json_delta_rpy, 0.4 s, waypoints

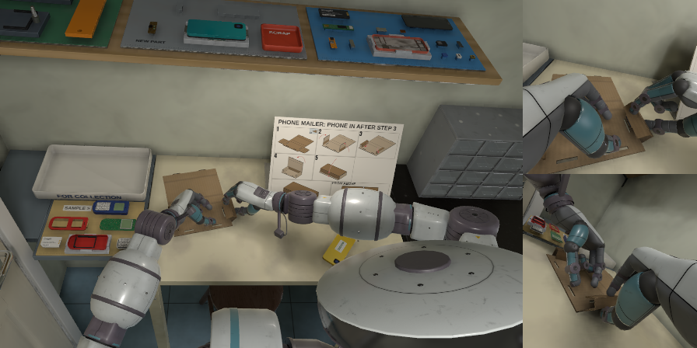R 695 190 34, 26 45 -85, 42 74 52, 11, tips 20 35 153, 23 79 154, 9 54 88. L 668 263 22, 17 -68 -71, -96 -26 2, 20, tips 21 -30 153, 22 -87 154, 9 -54 93. Base. Camera -101 236 1122, 65 -10 -75, -2 -99 11

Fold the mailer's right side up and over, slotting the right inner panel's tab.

{"right": {"position": {"x": 4.4, "y": 3.2, "z": -5.7}, "rotation": {"roll": -12.3, "pitch": 6.6, "yaw": -0.6}, "grip": 0.07, "thumb": {"thumb_x": 2.3, "thumb_y": 2.2, "thumb_z": -0.1}, "index": {"index_x": 0.1, "index_y": 0.6, "index_z": -0.2}, "middle": {"middle_x": 0.1, "middle_y": 0.9, "middle_z": -4.7}}, "left": {"position": {"x": 0.2, "y": -1.4, "z": -7.7}, "rotation": {"roll": 0.2, "pitch": 0.2, "yaw": 0.0}, "grip": 0.18, "thumb": {"thumb_x": -5.0, "thumb_y": 1.9, "thumb_z": 0.0}, "index": {"index_x": -1.0, "index_y": 0.0, "index_z": 0.0}, "middle": {"middle_x": -0.1, "middle_y": -0.2, "middle_z": -0.4}}}
